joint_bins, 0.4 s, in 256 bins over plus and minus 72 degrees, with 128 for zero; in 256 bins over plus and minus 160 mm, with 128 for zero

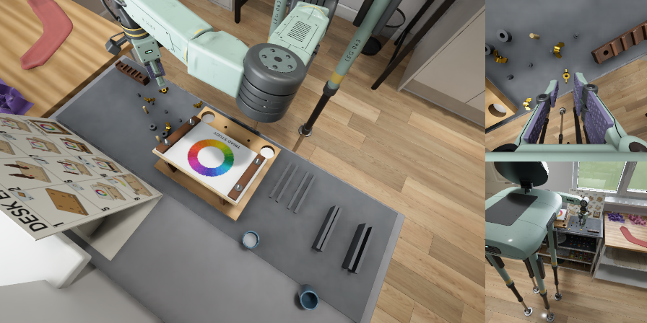R joints -17 103 84 117 75 90 -72, 542 -288 857, 0 0 -100, -47 -88 0, 26. Torso joints 592. Base. Camera 808 169 1375, -34 -18 -92, -57 82 5

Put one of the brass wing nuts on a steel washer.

128 127 130 129 130 126 128 54 128 128 128 128
